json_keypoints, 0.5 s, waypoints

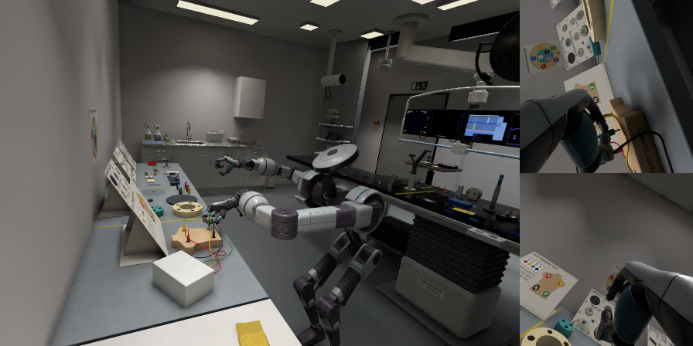R 559 -644 259, 80 -2 -60, 60 0 80, 9, tips 24 37 133, 26 80 135, 9 55 93. L 761 -237 85, 69 63 -36, -68 73 -2, 0, tips 24 -44 134, 27 -69 137, 9 -56 79. Base. Camera 1234 968 663, -52 -82 -22, -85 52 9
{"right": {"points": [463.0, -641.9, 331.2, 550.1, -644.0, 247.4, 567.8, -644.0, 271.0], "thumb": [24.1, 37.3, 133.0], "index": [26.0, 79.8, 135.2], "middle": [8.9, 54.6, 92.6]}, "left": {"points": [677.8, -312.0, 128.2, 753.9, -229.3, 84.9, 767.4, -244.0, 85.2], "thumb": [24.3, -44.0, 133.6], "index": [27.2, -68.5, 136.6], "middle": [8.8, -55.6, 78.6]}, "base": [0.0, 0.0, 0.000]}

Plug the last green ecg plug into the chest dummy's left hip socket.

{"right": {"points": [462.9, -642.0, 331.3, 549.9, -644.0, 247.3, 567.8, -644.0, 271.2], "thumb": [24.5, 36.9, 132.7], "index": [25.8, 79.8, 135.1], "middle": [8.9, 54.6, 92.7]}, "left": {"points": [678.6, -310.8, 120.7, 754.2, -228.1, 76.5, 768.0, -243.0, 76.8], "thumb": [24.7, -51.3, 130.2], "index": [28.4, -59.6, 131.5], "middle": [8.7, -55.5, 78.7]}, "base": [0.2, 0.1, 0.000]}
